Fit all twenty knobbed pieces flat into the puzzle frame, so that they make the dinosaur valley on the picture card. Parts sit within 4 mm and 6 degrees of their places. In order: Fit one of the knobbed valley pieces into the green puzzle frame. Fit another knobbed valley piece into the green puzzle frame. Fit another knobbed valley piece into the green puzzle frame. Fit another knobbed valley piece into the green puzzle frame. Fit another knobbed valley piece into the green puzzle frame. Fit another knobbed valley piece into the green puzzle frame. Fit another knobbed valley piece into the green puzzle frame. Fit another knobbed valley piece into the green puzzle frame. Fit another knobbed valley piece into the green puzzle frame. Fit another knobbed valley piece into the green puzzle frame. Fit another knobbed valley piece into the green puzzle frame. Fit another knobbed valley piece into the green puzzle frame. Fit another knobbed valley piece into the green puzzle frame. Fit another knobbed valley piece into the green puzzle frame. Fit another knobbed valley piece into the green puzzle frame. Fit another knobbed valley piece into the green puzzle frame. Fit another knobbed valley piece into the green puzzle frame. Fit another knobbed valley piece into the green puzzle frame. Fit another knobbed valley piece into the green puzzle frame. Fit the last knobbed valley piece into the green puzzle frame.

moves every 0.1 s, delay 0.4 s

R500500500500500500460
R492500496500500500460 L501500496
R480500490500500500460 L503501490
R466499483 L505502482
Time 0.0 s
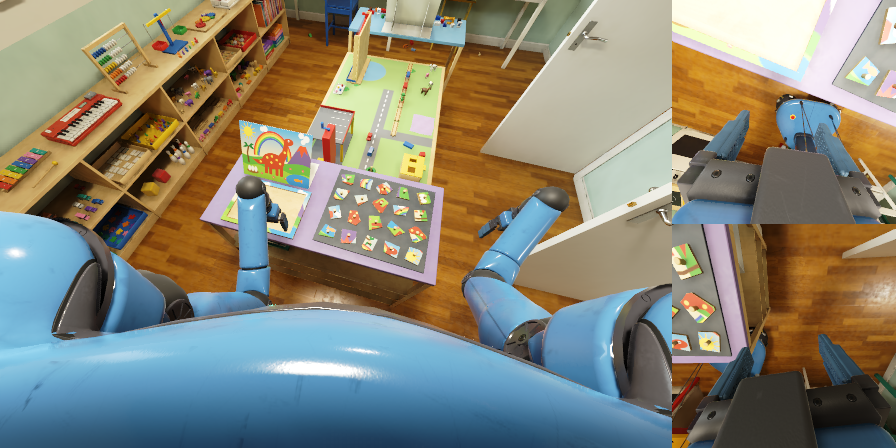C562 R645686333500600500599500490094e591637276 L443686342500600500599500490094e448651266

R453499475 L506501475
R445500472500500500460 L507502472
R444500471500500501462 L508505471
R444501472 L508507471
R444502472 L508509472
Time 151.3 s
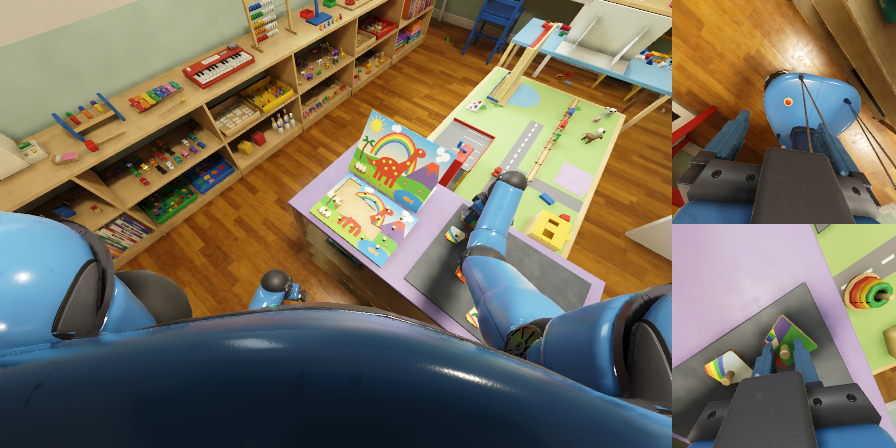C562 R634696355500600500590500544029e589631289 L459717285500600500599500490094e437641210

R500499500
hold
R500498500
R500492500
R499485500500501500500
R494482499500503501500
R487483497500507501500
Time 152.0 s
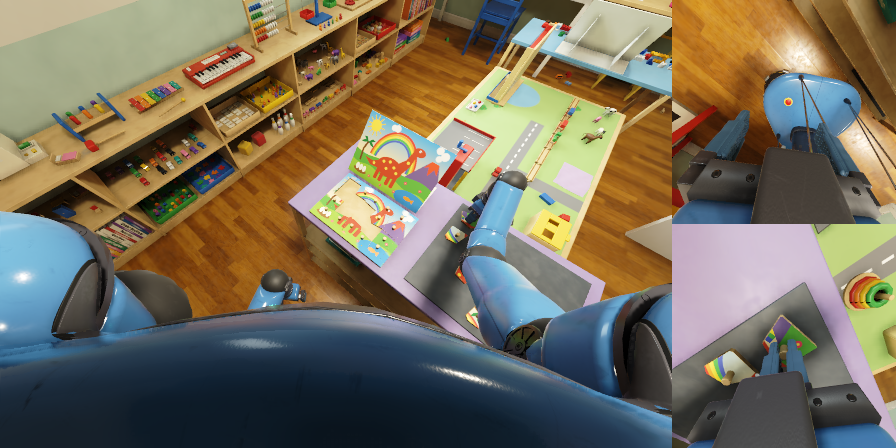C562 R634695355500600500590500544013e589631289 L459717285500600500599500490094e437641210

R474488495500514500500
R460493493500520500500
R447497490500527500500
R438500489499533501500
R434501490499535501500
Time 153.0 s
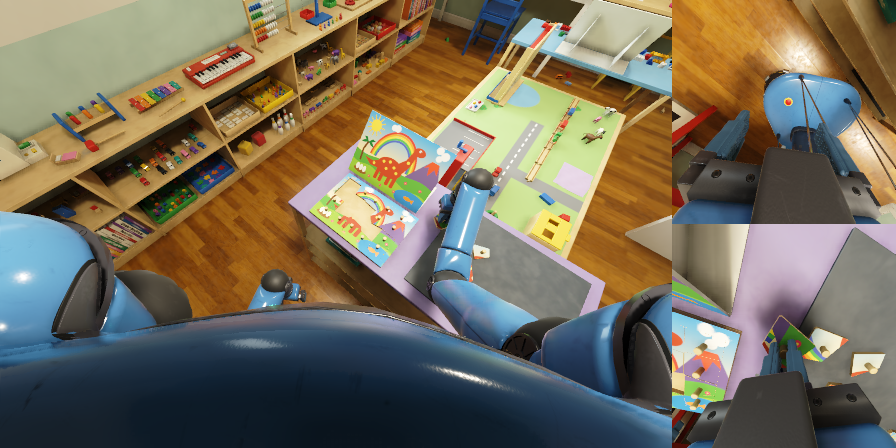C562 R598686349501600500598499479013e572643277 L459717285500600500599500490094e437641210

R432500496500535501500
R435500497500534501500
R444500498500529501500
R456500499500523501500
R470500500500516501500
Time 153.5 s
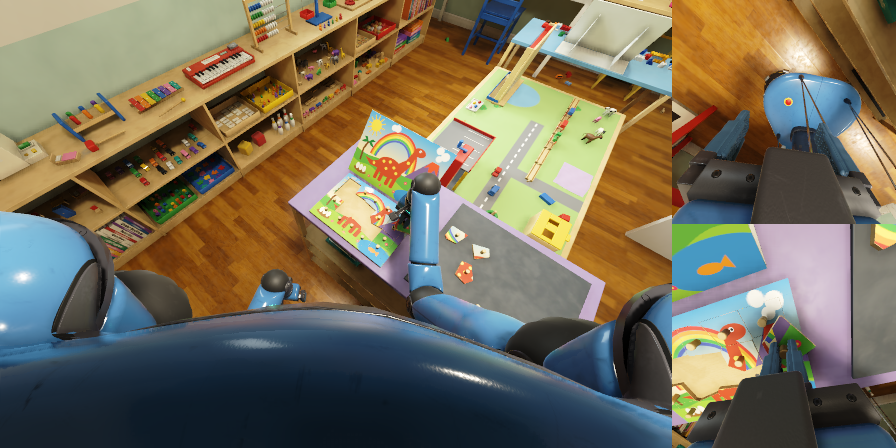C562 R561686345501600500563500422013e559647268 L459717285500600500599500490094e437641210

R482500501500509501500
R491500500500505501500
R496500500
hold
hold
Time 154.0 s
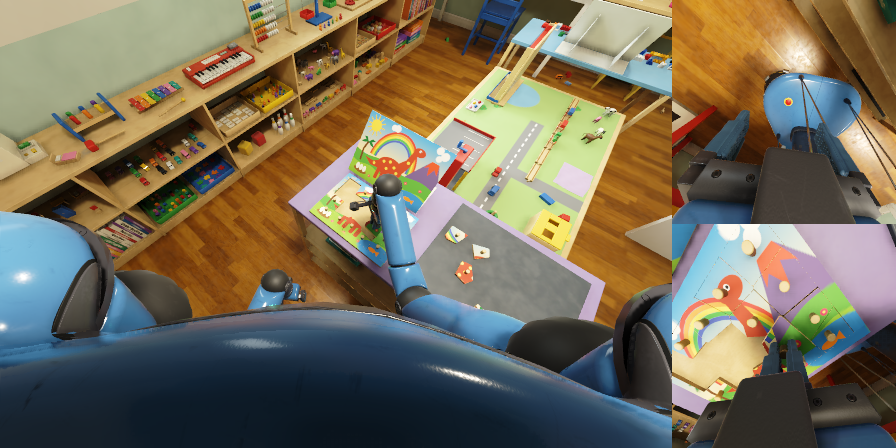C562 R537686345500600500524500403013e551647268 L459717285500600500599500490094e437641210

hold
R500509500
R500517499500499500500
R500516499
R500511500
R500505500
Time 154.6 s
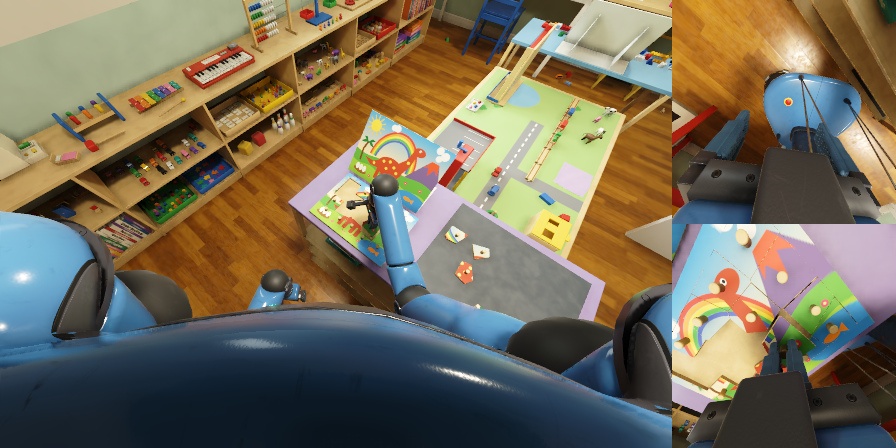C562 R535686345500600500521500402013e551647269 L459717285500600500599500490094e437641210

R500502500
R500503500
R500504500
R500504500
R500504499
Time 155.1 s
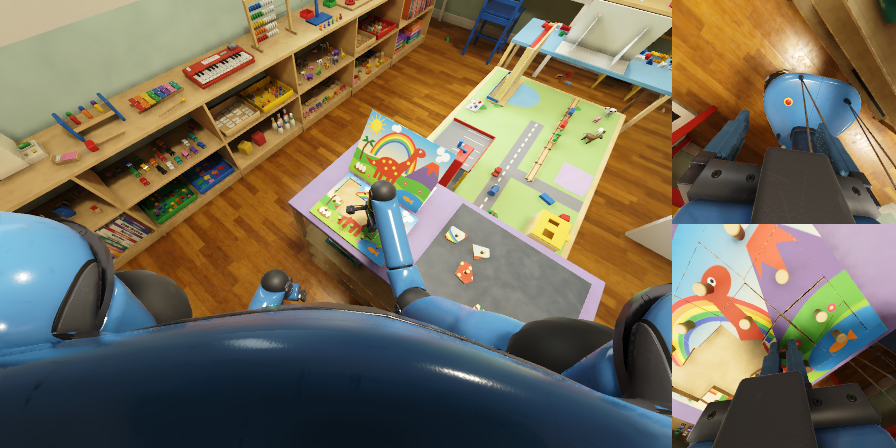C562 R535693344500600500521500402013e551648267 L459717285500600500599500490094e437641210

R500504499
R500503499
R501503499
hold
hold
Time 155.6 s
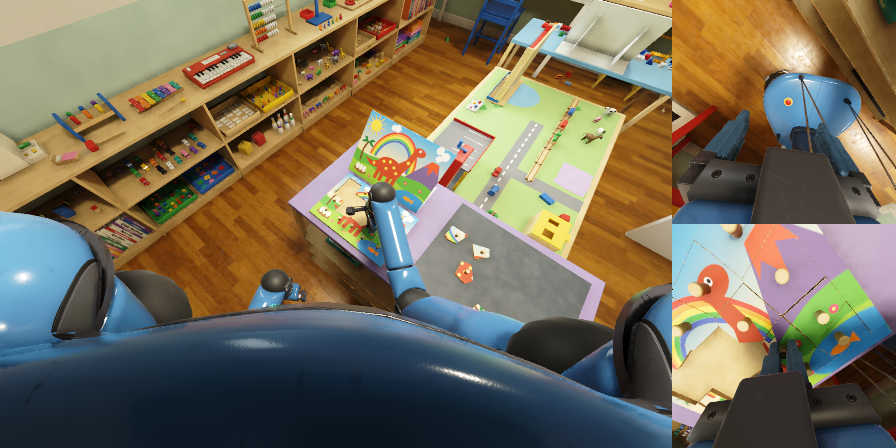C562 R535695344500600500521500402013e551648267 L459717285500600500599500490094e437641210

hold
R501502499500500499516
hold
hold
hold
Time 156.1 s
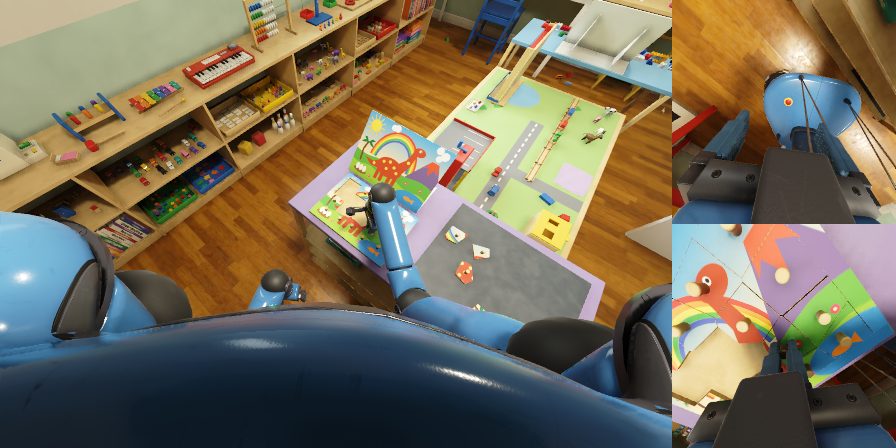C562 R535696345499600500521500402013e551648267 L459717285500600500599500490094e437641210

hold
hold
R500494500
R500486500
R502482499
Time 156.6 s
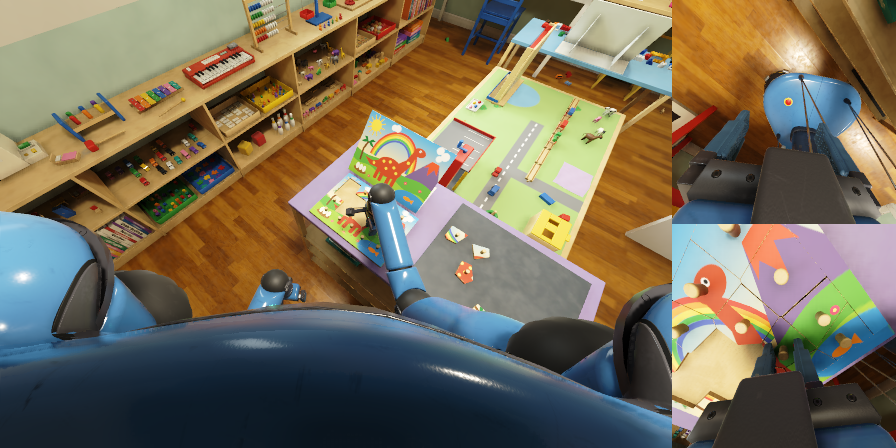C562 R535696344500600500521500402029e551648266 L459717285500600500599500490094e437641210

R507484496500499500500
R516490491
R527496486499498500500
R539499480499497500500
R549500475500497500500
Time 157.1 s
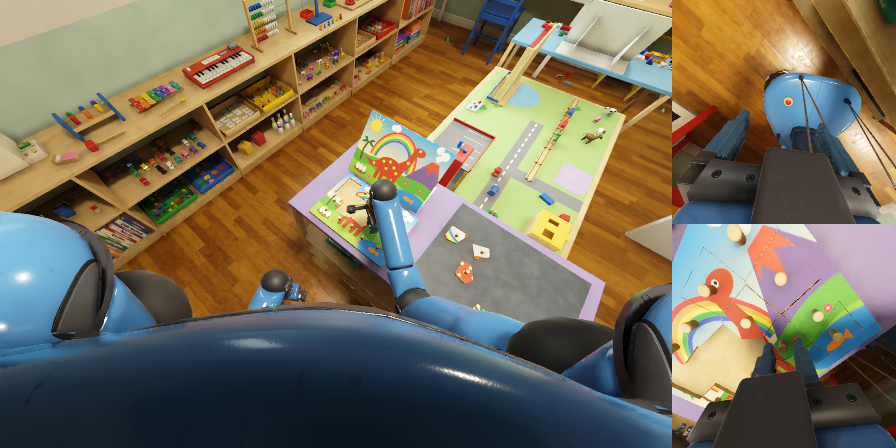C562 R536690344500600501522501402029e551648267 L459717285500600500599500490094e437641210

R554500472500497500500
R555500471500497500500
R555500471500496499500
R555500471500496499500
R556500471499497499500
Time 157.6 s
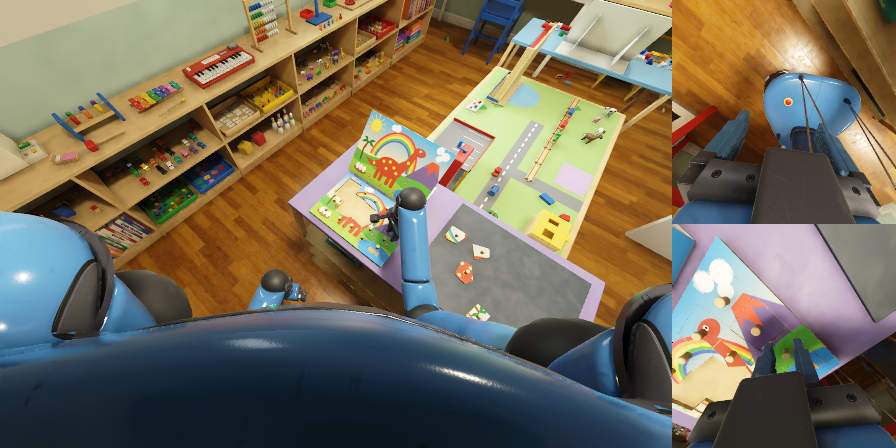C562 R556689333500600500526500404029e556650258 L459717285500600500599500490094e437641210

R556500472499497499500
R556501471500496499500
R556501471500496499500
R550500475499497499500
R540499480499498499500
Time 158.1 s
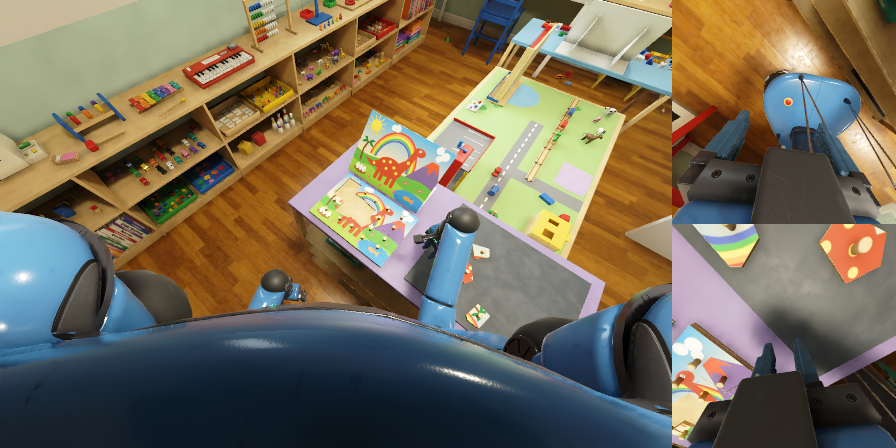C562 R587688317499600500533500405029e559652246 L459717285500600500599500490094e437641210

R528500486
R517500492500499499500
R508500496
R503500499
hold
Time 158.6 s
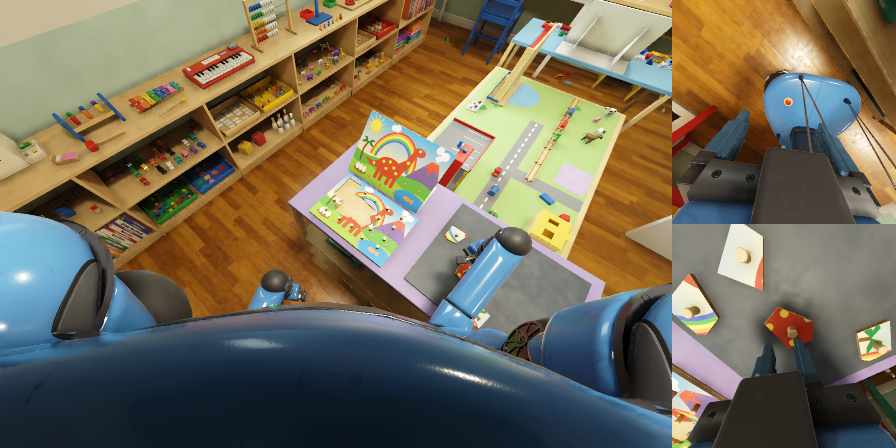C562 R612689304499600500538501407029e561651246 L459717285500600500599500490094e437641210

hold
hold
R500508500
R499516500
R499516500
R500511500
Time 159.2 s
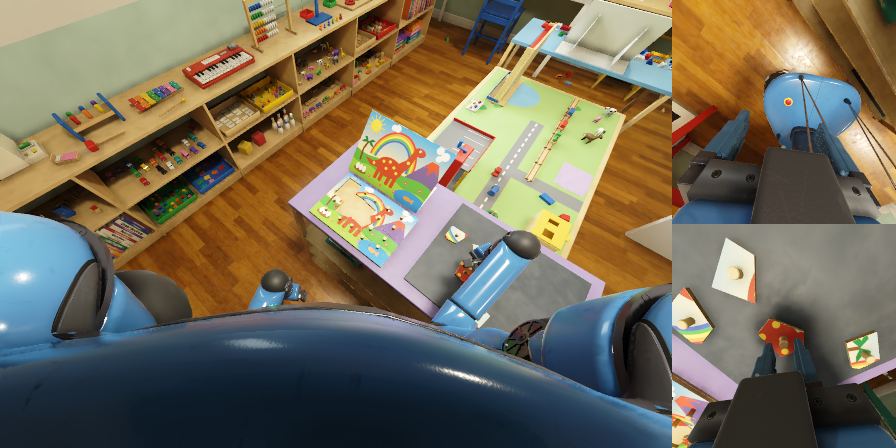C562 R616689302500600500539500408029e563651247 L459717285500600500599500490094e437641210

R500505500
hold
R500500500
hold
R500500500500500500472
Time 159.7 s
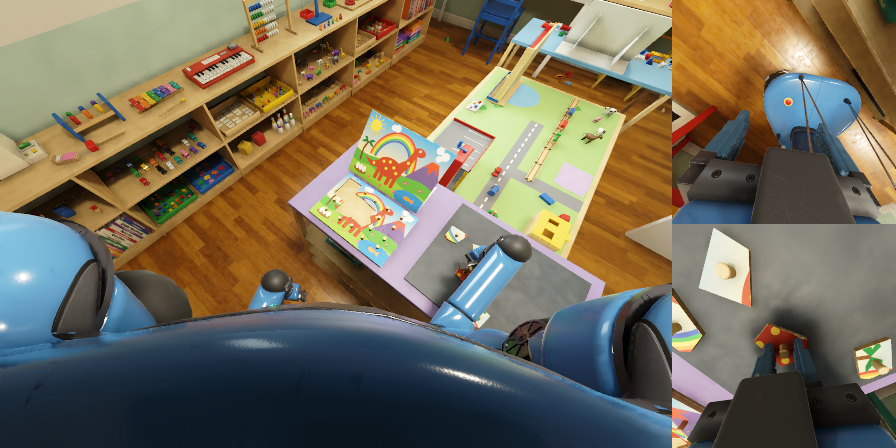C562 R616695302500600500539500408029e562652246 L459717285500600500599500490094e437641210

hold
hold
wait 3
R500498500
R500491500
R499484500
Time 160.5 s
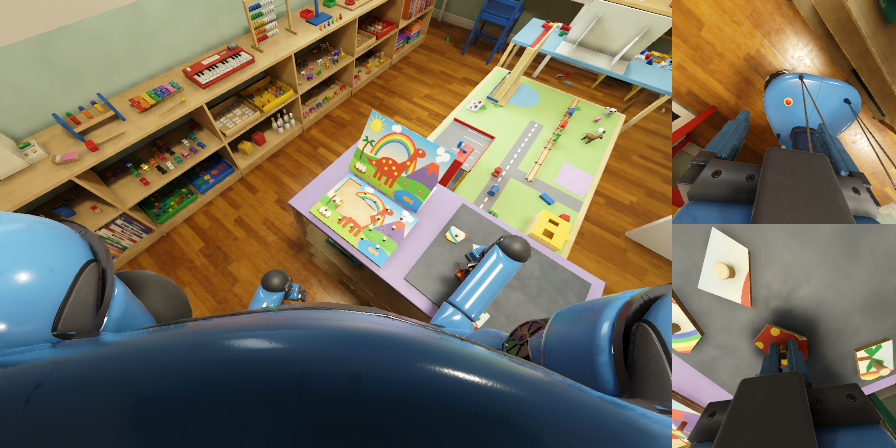C562 R616696302500600500539500408013e561652246 L459717285500600500599500490094e437641210

R496482503500498500500
R490483506499495500500
R480488512499491500500
R469494519500487500500
R459497526500482500500
